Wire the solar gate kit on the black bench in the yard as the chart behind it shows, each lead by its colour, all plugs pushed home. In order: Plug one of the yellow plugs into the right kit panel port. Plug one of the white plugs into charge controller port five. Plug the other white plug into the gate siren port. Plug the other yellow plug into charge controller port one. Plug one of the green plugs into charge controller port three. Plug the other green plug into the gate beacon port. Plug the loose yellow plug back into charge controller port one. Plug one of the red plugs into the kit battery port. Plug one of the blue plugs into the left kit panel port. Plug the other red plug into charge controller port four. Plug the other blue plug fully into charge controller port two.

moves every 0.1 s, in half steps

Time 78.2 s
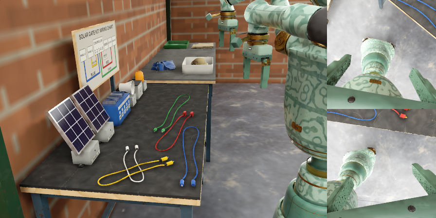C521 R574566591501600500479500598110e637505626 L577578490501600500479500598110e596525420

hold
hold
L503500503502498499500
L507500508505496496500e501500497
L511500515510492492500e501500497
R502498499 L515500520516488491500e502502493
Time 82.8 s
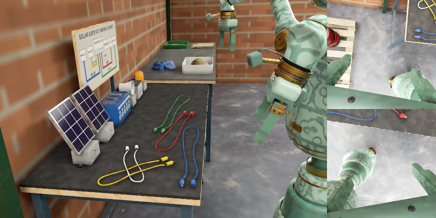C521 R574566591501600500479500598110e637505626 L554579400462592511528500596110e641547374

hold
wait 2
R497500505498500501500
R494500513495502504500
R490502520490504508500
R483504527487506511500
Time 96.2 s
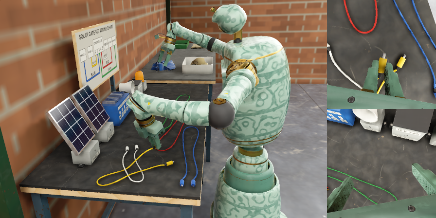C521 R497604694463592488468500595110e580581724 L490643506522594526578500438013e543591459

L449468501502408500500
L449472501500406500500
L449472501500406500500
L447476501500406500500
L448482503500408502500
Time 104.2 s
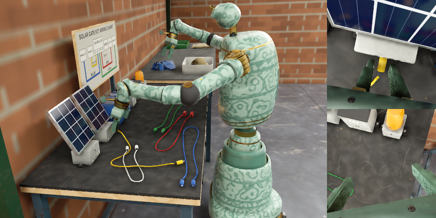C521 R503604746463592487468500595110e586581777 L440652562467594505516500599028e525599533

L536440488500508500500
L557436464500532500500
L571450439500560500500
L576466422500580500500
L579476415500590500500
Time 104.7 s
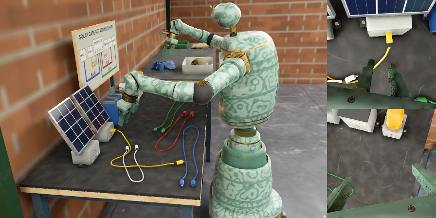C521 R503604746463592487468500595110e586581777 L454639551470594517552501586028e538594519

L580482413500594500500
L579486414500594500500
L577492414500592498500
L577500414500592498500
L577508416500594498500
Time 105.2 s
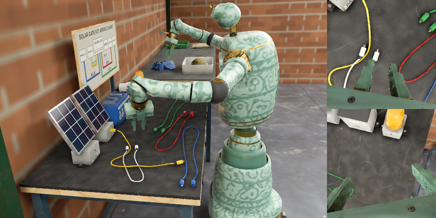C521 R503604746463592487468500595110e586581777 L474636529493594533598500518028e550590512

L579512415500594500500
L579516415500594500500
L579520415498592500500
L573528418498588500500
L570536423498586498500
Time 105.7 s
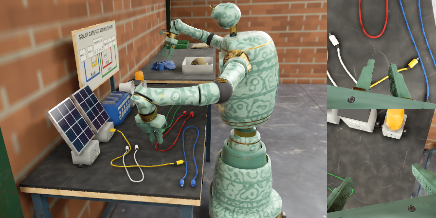C521 R503604746463592487468500595110e586581777 L494641507520594527580501440028e553590510

L557546440498568498500
L541548456500548498500
L522530476500524500500
L507510493498508500500
L502500500
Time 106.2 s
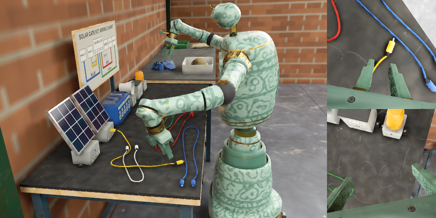C521 R503604746463592487468500595110e586581777 L503650497529594518552500415028e556591509

hold
L504494499
L514468498500498500500
L519442503500492500500
L491436528500468500500
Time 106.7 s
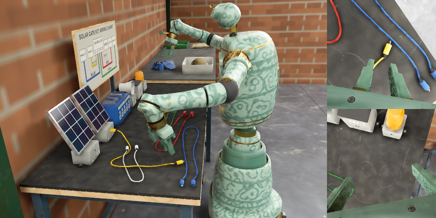C521 R503604746463592487468500595110e586581777 L505643497529594518554499416028e559588508

L453448557502440500500
L423470574502424500500
L412490578502420500500e458510517
L408508581502420500500e459512519
L410520578502422500500
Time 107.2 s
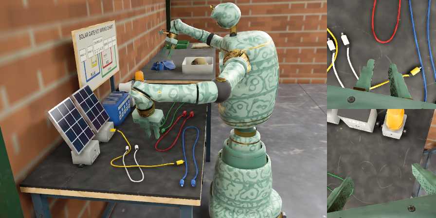C521 R503604746463592487468500595110e586581777 L486637515512594532594500465028e551590511

L415536573502426500500
L426544565500434502500
L444550550500450502500
L461546533500466502500
L480530516500482502500
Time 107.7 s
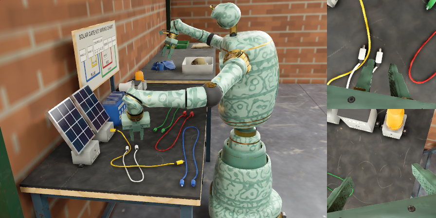C521 R503604746463592487468500595110e586581777 L469648530495594534599499516028e544595516

hold
hold
hold
L501516504
L501532506
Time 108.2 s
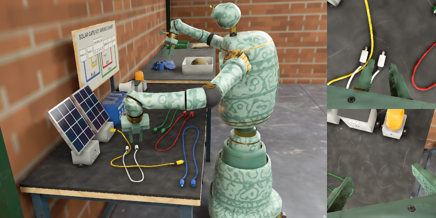C521 R503604746463592487468500595110e586581777 L468651531493594534598500519028e544596516

L501538506
L503536504
L502530502
L502524500
L500512500
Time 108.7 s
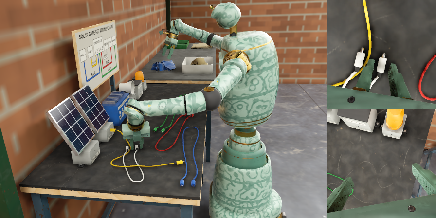C521 R503604746463592487468500595110e586581777 L469660532494594534598500519028e544599517

hold
L500500500
hold
L500500500500500500472
hold
hold
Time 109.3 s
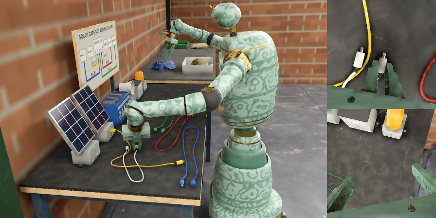C521 R503604746463592487468500595110e586581777 L469660532494594534598500519013e544600517

hold
L502496500
L501470496
L502442498500498500500
L503426528500490500500
L503428564500478500500
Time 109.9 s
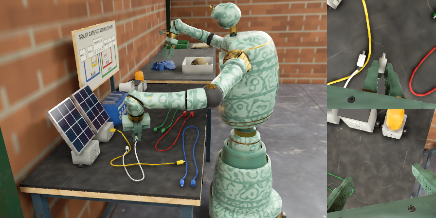C521 R503604746463592487468500595110e586581777 L469649536491594533597501524013e545596515

L502446597500468500500
L502464615502462498500
L501474624502462498500
L500476628502462500500e472498517
L500476628502460500500
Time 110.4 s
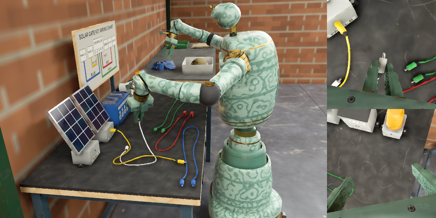C521 R503604746463592487468500595110e586581777 L468640567481594528583500555013e543594516

L501476626502460500500
L501486624502460500500
L499494626502460500500
L499502626502460500500
L501508626500460500500
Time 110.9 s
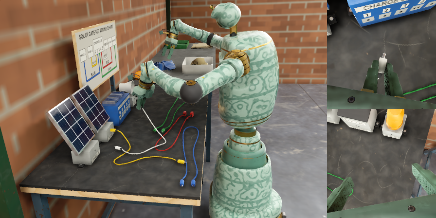C521 R503604746463592488468500595110e586581777 L468638600473594520558500581013e527596530

L501512624500460500500
L499512624500460502500
L499514622500460502500
L498516620502462500500
L490526609502466500500
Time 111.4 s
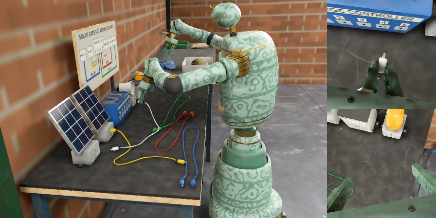C521 R503604746463592488468500595110e586581777 L467643632467594508526500597013e511597557

L481538589502472500500
L471544554502484502500
L471544521
L480528501
L491510495500500500500
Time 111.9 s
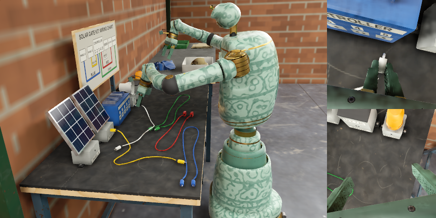C521 R503604746463592487468500595110e586581777 L461652642466594506516500599013e509601573

hold
hold
hold
hold
L491500497
L481502497
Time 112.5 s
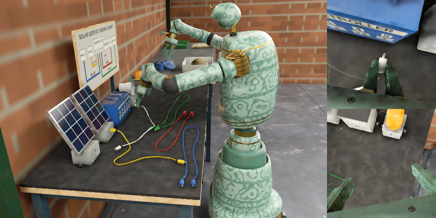C521 R503604746463592487468500595110e586581777 L460652642466594505516500599013e509601574

L477502496
L477500496
L484498499
L486498502
L486498502
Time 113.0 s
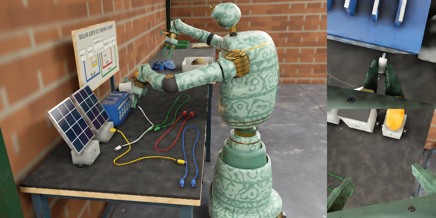C521 R503604746463592487468500595110e586581777 L455653642467594505516500599013e509601576

L486498502
L484500501
L480500501
L478500502
L476500502501498504500
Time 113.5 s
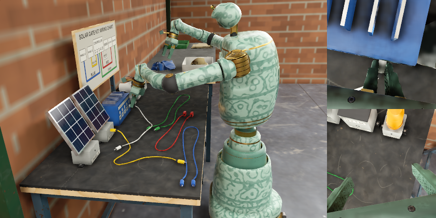C521 R503604746463592487468500595110e586581777 L452653642468595505517500599013e509601579

L482500501
hold
hold
L494500499
L504500497
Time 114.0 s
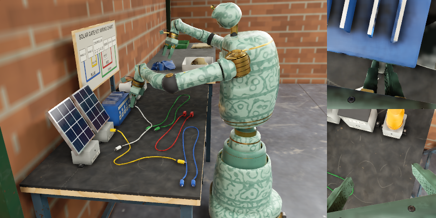C521 R503604746463592487468500595110e586581777 L452653642468594505516500599013e509601579

L506500497
hold
hold
hold
L504500499500500498515
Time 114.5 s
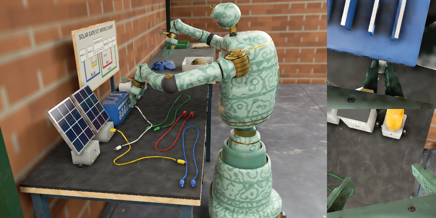C521 R503604746463592487468500595110e586581777 L452653642466594505516500599013e509601577

hold
hold
hold
hold
hold
L517464493
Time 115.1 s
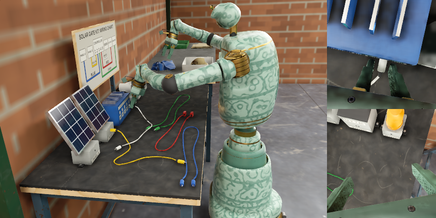C521 R503604746463592487468500595110e586581777 L453652642467594505516500599028e509601578

L533428480500502502500
L540414449500510502500
L536420417500518500500
L530426393500522500500
L527434386500522500500
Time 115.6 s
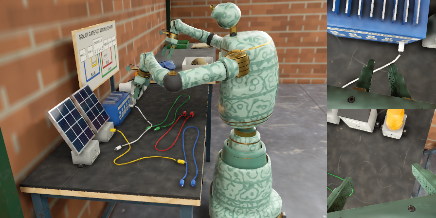C521 R503604746463592487468500595110e586581777 L462632623466593511528500596028e511593557

L525436384500522502500
L525436384500524502500
L525436384500524500500
L526436382498524500500
L527438384498524502500
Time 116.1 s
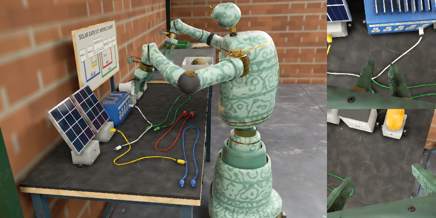C521 R503604746463592487468500595110e586581777 L468615593467593518548500588028e525587530

L525438384500524502500
L523442395500522500500
L519452411500518500500
L512472449500510500500
L505488481500504500500
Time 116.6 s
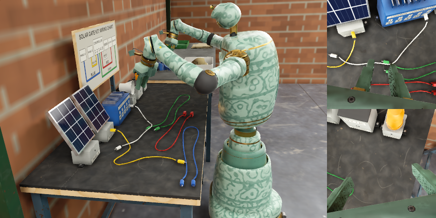C521 R503604746463592487468500595110e586581777 L473604573469592524561500580028e540583517

hold
hold
L500500500 E503500
E519499
E547498
E575497
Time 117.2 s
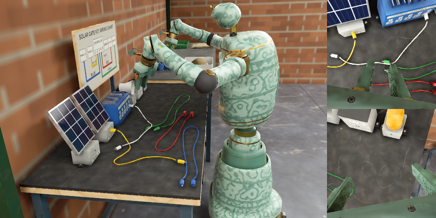C521 R503604746463592487468500595110e586581777 L472604573469592524561500579028e540583517

E587496
E577497
hold
hold
hold
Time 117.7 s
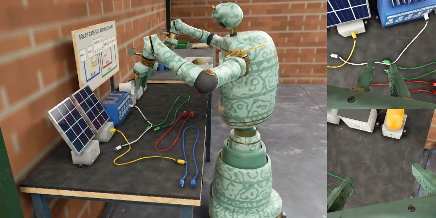C521 R503604746463592487468500595110e586581777 L472604573469592524561500579028e540583517

hold
hold
hold
hold
L489522479500474500500
L474546456500448498500
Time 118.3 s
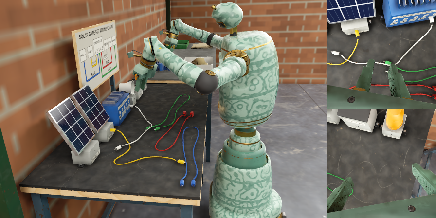C521 R503604746463592487468500595110e586581777 L471607570467592520551500586028e540583517

L462566439500428498500
L456576429499418498500
L455578427499412498500
L455580427500410498500
L455580427500412498500
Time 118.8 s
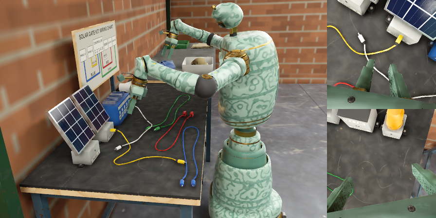C521 R503604746463592487468500595110e586581777 L459627551465593492477500597028e539587517

L453580426500412498500
L456580431500416498500
L460576438500426498500
L469568451500442500500
L480554466500460502500
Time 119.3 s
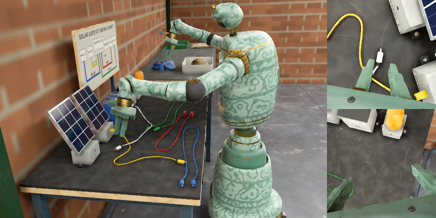C521 R503604746463592487468500595110e586581777 L449647535479594473423501563028e530594526

L490532481500478502500
hold
hold
hold
L500514500500504500500
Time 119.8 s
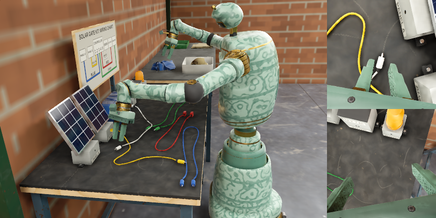C521 R503604746463592487468500595110e586581777 L448650534480594472419500559028e528595528

L500532500500508500500
L500538500
L502534500500504500500
L502530500
L500524500
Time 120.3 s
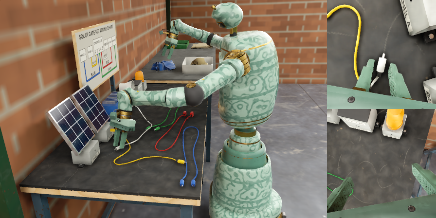C521 R503604746463592487468500595110e586581777 L448659534479594473421501562028e529599529

L500512500
hold
hold
L502500500500500500472
hold
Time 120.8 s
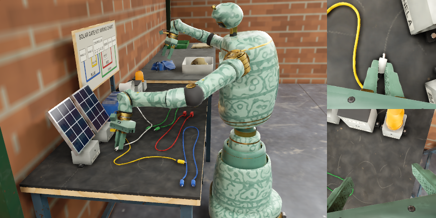C521 R503604746463592487468500595110e586581777 L448660534479594473421500562013e529599529

hold
hold
L502494500
L503470503
L506444510
L513430538500506500500
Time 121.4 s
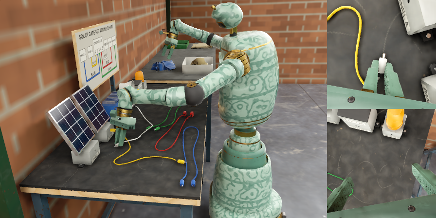C521 R503604746463592487468500595110e586581777 L449655535479594473422500562013e529597528

L517430570500514500500e497470495
L518448600500522500500
L520468615500526498500
L520478623500528498500
L521480627500528498500
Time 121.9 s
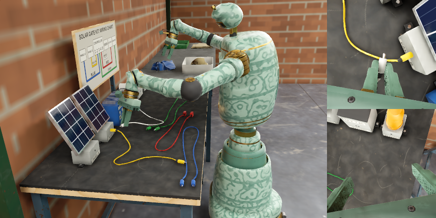C521 R503604746463592487468500595110e586581777 L454643560474594477435500576013e526593530

L521480627500528500500
L522482625500528500500
L522482625500528500500
L520482623500528500500
L520486625500528498500
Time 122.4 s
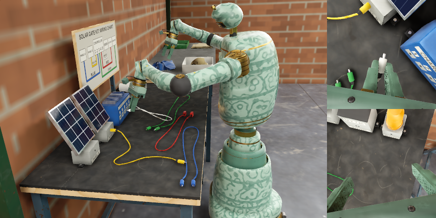C521 R503604746463592487468500595110e586581777 L459638593469594484456501590013e517592543

L522492625502528499500
L522502625502528500500
L520506625502528500500
L520510625500528500500
L521510627500530500500
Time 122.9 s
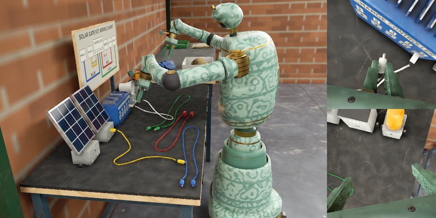C521 R503604746463592488468500595110e586581777 L464639627467594493481501598013e509593564

L522512625501528502500
L522512625501528502500
L520512623502528500500
L517514620502528500500
L507524611502526500500
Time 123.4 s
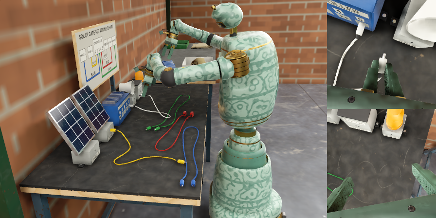C521 R503604746463592488468500595110e586581777 L469642660467594502507500600013e508596590

L493536591501520502500
L480544555501512502500
L472544520
L479528501
hold
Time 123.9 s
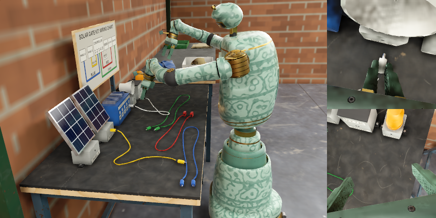C521 R503604746463592487468500595110e586581777 L465652673466594505516500599013e512601604

hold
hold
L493500496
L485500494
L481500493
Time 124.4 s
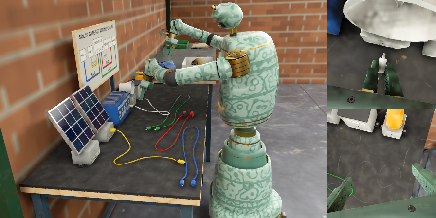C521 R503604746463592487468500595110e586581777 L463653672466594505516500599013e512601603

L483500494
L484498496
L487498501
L487498501
L485498500
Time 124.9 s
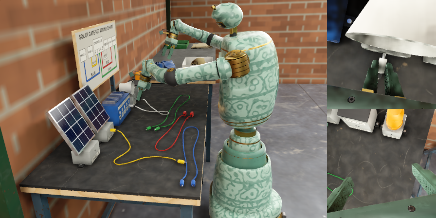C521 R503604746463592487468500595110e586581777 L459653672466594506516500599013e512600605

L483500502
L481500501
L477500502
L475500502
L481500501
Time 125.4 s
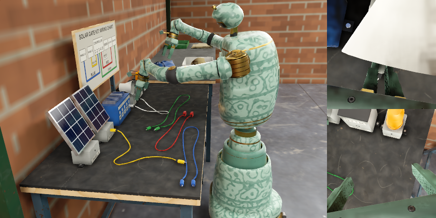C521 R504604746463592487468500595110e586581777 L457653672468595505516500599013e513599609

hold
hold
L492500498
L501500496
L503500497
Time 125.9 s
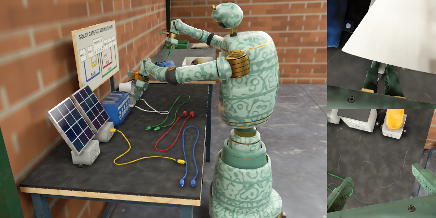C521 R503604746463592487468500595110e586581777 L457653672467594505516500599013e512600607

hold
L502498499
hold
L502498499500500500515
hold
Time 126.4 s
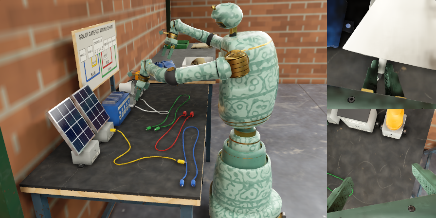C521 R503604746463592487468500595110e586581777 L457653672466594506516500599026e512600607

hold
hold
hold
hold
L518466492
L534432480500502500500
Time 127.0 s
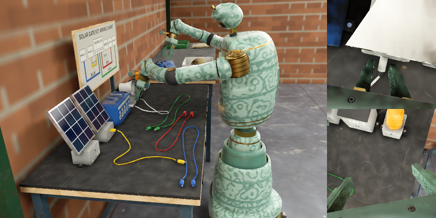C521 R503604746463592487468500595110e586581777 L458650671466594506516500599028e512600605

L535420445500506500500
L527430412500512500500
L518442387500516500500
L515450378500518500500
L513452377498518500500
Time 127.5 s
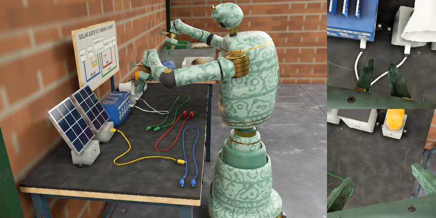C521 R503604746463592487468500595110e586581777 L465633649466593510527499596028e507595577

L513452375498518501500
L513452375500516502500
L513452375500516500500
L513452375500518500500
L515454378498518500500
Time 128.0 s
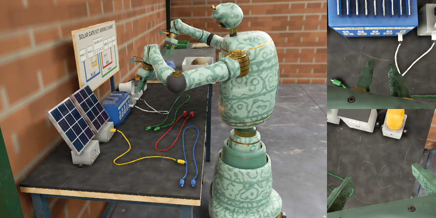C521 R503604746463592487468500595110e586581777 L468621617466593516542500591028e515591546

L513454375498518500500
L513454375500518500500
L513454375500518500500
L514454380500516500500
L511458393500514502500
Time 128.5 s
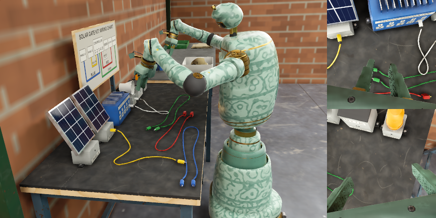C521 R503604746463592487468500595110e586581777 L471609585468592522556500583028e532587523

L508466411500512502500
L506480446500508500500
L503492480
L500498498
hold
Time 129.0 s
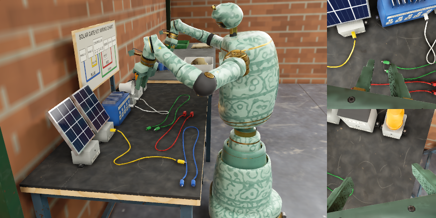C521 R503604746463592487468500595110e586581777 L472604573469592524561500580028e539585518

hold
B496505500
B490514500
B483524500
B478531500
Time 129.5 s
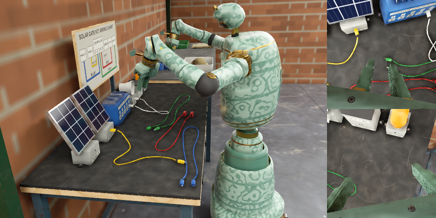C521 R506605741463592487468501595110e589581771 L475604567469592523560500580028e542585512

B477533500
B479530500
B482525500
B489515500
hold
